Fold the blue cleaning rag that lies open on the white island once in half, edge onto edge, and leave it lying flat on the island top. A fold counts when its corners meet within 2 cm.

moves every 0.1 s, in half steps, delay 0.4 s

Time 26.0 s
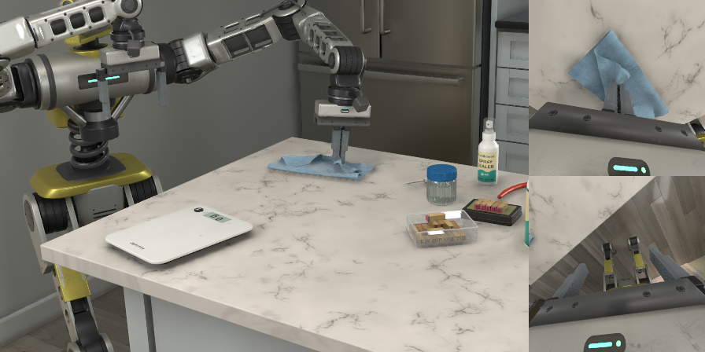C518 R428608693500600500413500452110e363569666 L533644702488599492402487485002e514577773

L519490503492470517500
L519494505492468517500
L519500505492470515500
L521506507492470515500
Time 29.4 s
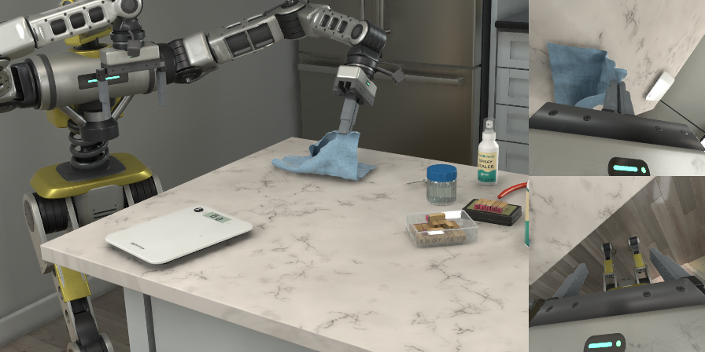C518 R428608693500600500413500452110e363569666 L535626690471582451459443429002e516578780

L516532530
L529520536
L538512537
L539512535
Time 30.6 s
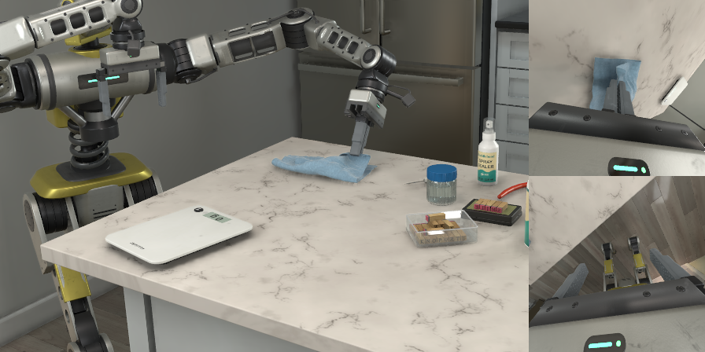C518 R428608693500600500413500452110e363569666 L543642703471582450459443429002e518586788

hold
L498500500500500500530
hold
L500500500
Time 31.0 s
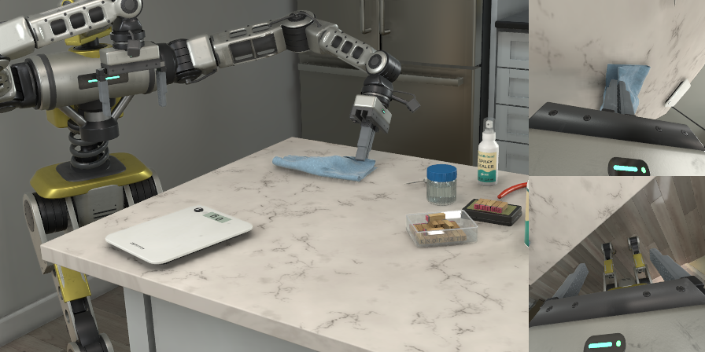C518 R428608693500600500413500452110e363569666 L545645705471582450459443429002e518588789

hold
L500490502
L501472508
L490456514502502498500
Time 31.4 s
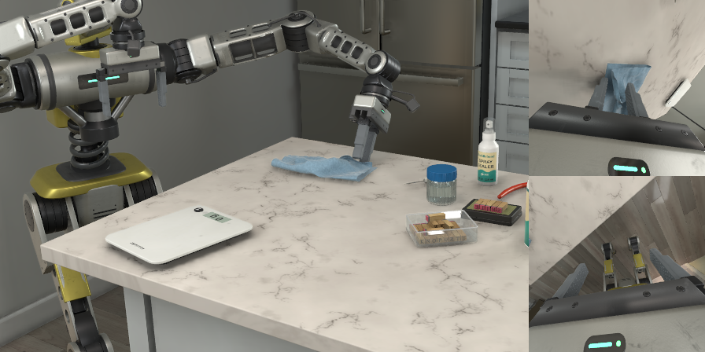C518 R428608693500600500413500452110e363569666 L545645705471582451459443429032e518588789

L470446516505508493500
L448448515511514490500
L433462515516520486500
L425476513518524483500
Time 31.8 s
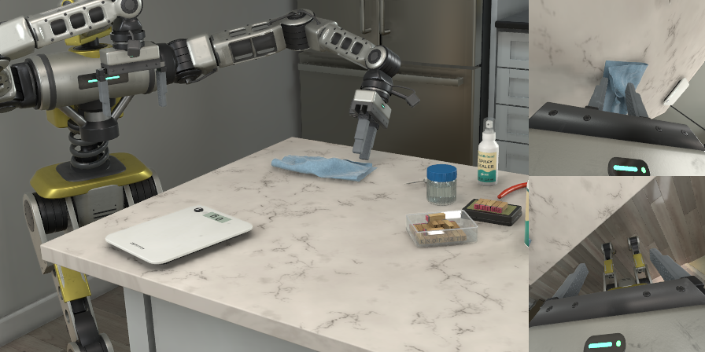C518 R428608693500600500413500452110e363569666 L545641706471582451459443429032e518587790

L423488511520526483500
L421498513520526485500
L421506513520524485500
L419518513518522485500
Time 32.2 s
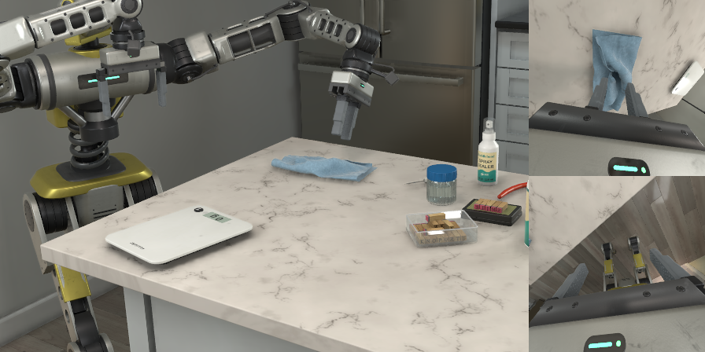C518 R428608693500600500413500452110e363569666 L533632709474589462446453430032e516582795

L421534511514520488500e498490486
L433548509511516490500
L452556507
L472552502
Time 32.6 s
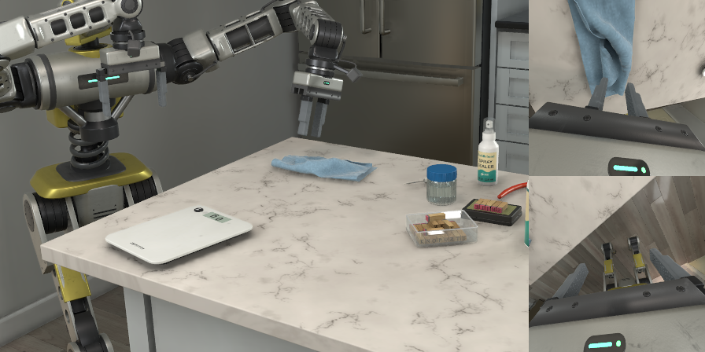C518 R428608693500600500413500452110e363569666 L516632712480596480429471436032e514576794

L486542500
L494526499
hold
L500502500
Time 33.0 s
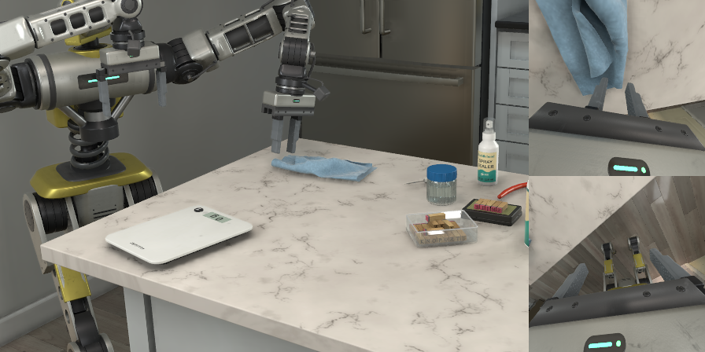C518 R428608693500600500413500452110e363569666 L503642713484598488422480441032e514575791

hold
hold
L498500498500500500496
L495502497
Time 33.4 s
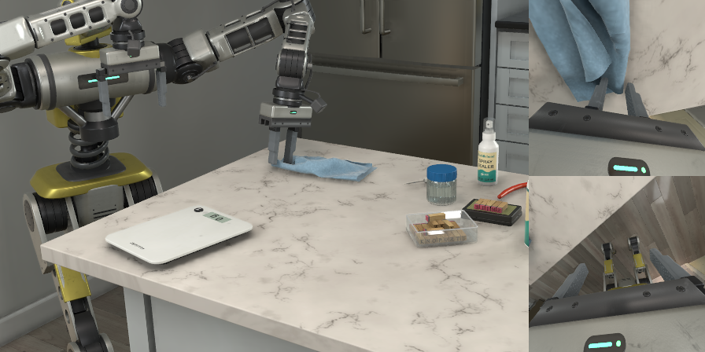C518 R428608693500600500413500452110e363569666 L501647713484598488422479441032e515576790

L495502497500500500496
hold
L500500498500500500496
hold
L500500500500500500496
hold
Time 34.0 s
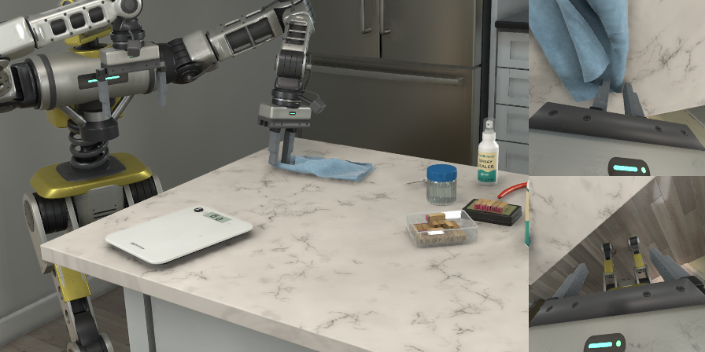C518 R428608693500600500413500452110e363569666 L501647713484598488422480441024e515576789

L500500500500500500496
hold
L500500500500500500497
hold
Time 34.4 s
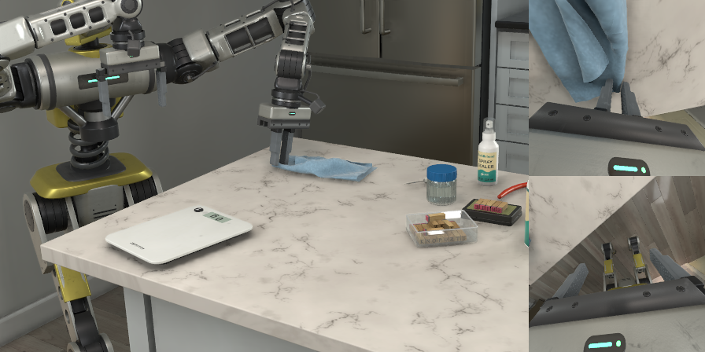C518 R428608693500600500413500452110e363569666 L501647712484598488422479441016e515576789

L500500500500500500497
hold
L500500500500500500497
hold
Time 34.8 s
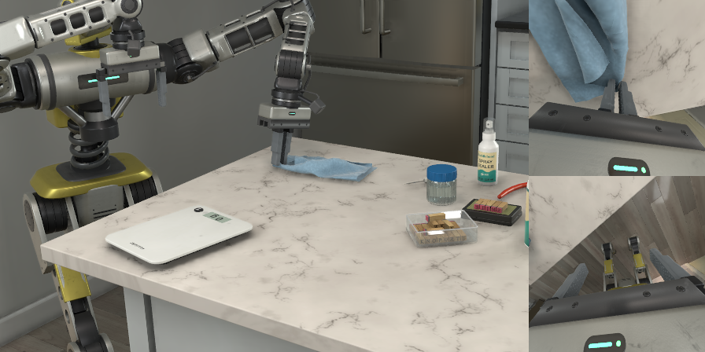C518 R428608693500600500413500452110e363569666 L501647712484598488422479441009e515576789

hold
L500498498507494493506
L497496496516488486500
L495496495522484481500
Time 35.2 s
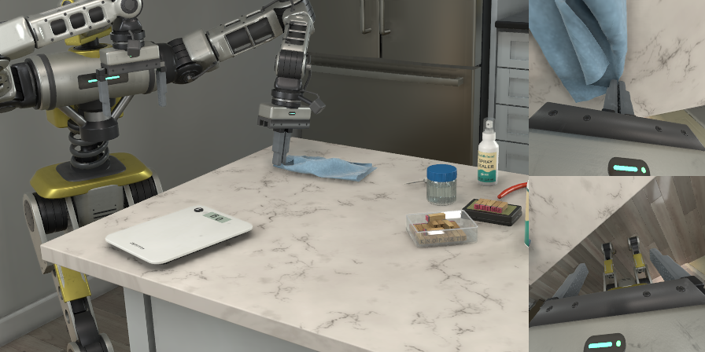C518 R428608693500600500413500452110e363569666 L501647712484598488422479441002e515576789

L495498497524482481500
L497498496523480479500
L495498497523482479500
L495500495523482479500e480488440
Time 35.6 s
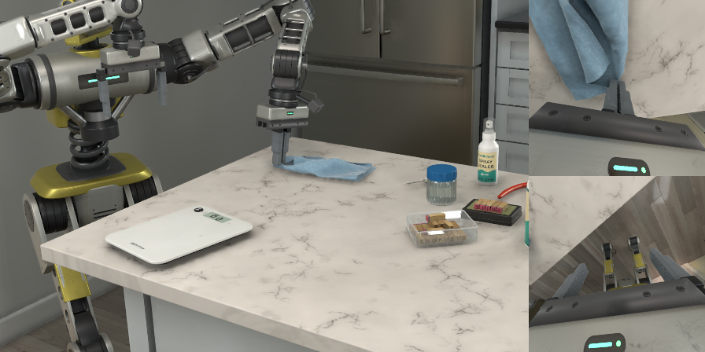C518 R428608693500600500413500452110e363569666 L500647712489599493424487436002e514573785

L495500497524482481500e486502443
L495500497522482481500e486508443
L493502495521482479500e484510444
L495502497520484481500e489518449
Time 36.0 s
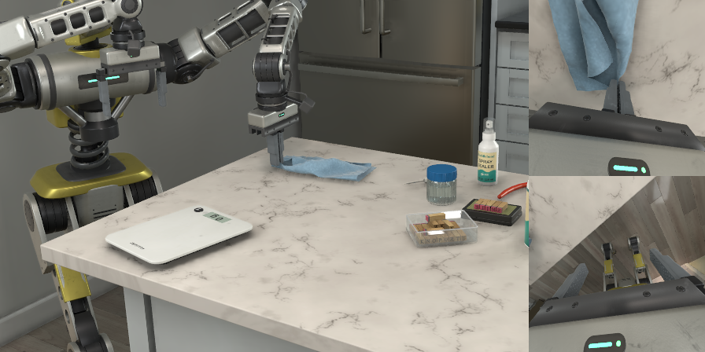C518 R428608693500600500413500452110e363569666 L500647711503600508432507427002e508564772

L497502496516486486500e499528462
L498500498511492492500
L500500500504498497500
hold
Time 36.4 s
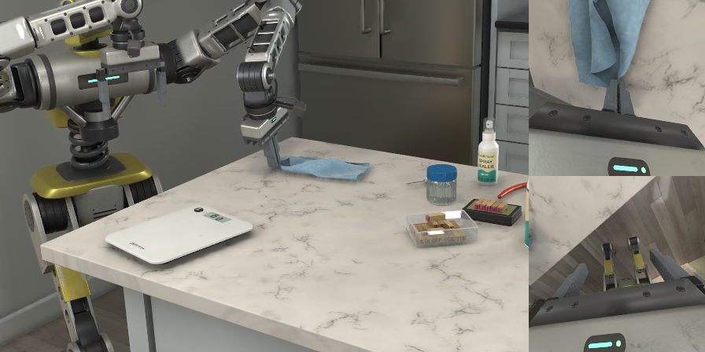C518 R428608693500600500413500452110e363569666 L498647710517595528447533421002e505566759

hold
L500502500500500500521
hold
hold
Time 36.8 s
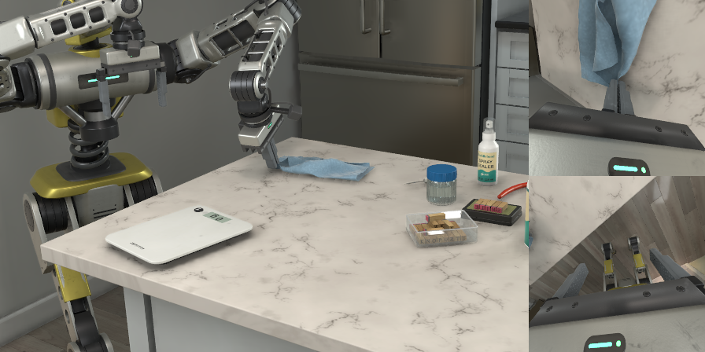C518 R428608693500600500413500452110e363569666 L498647710521591537455543422002e505569754

hold
L500496500
L497484496498500500500
L495470491494500503500
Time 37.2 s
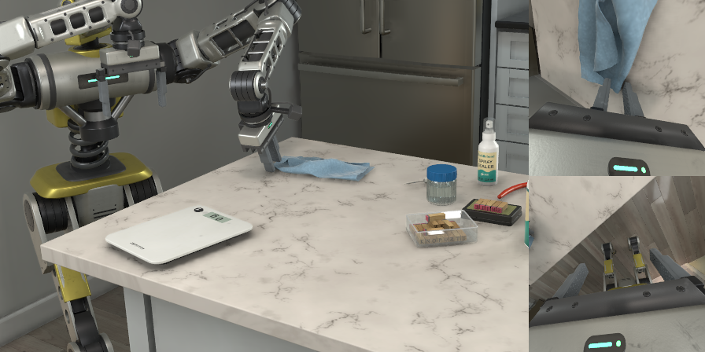C518 R428608693500600500413500452110e363569666 L498647710521591537455542421023e505569754

L497466492485500508500e513494535
L502468500476500514500
L507472507472500518500
L509472507470500518500
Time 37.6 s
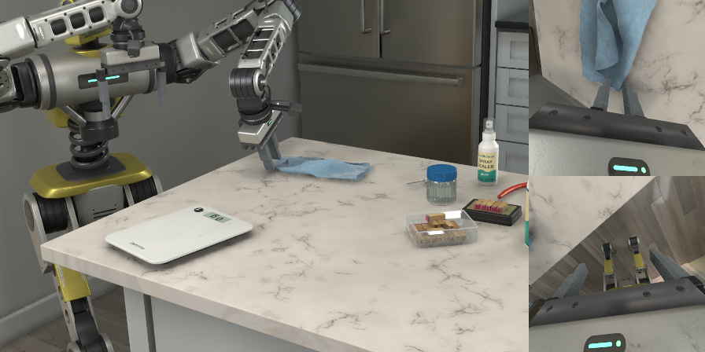C518 R428608693500600500413500452110e363569666 L498645709520591536455541421023e504569754

L512476510468500519500
L516478514466500519500
L519480518468500519500
L521484519470500518500
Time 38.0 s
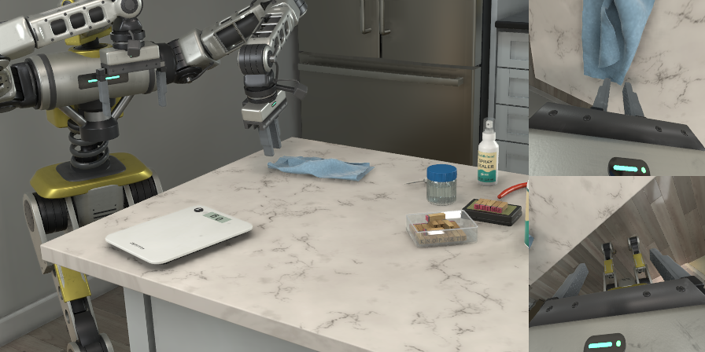C518 R428608693500600500413500452110e363569666 L498638709510598519451522415023e509568765

L525490523476500515500
L525494523482500513500
L516498514489500508500
hold
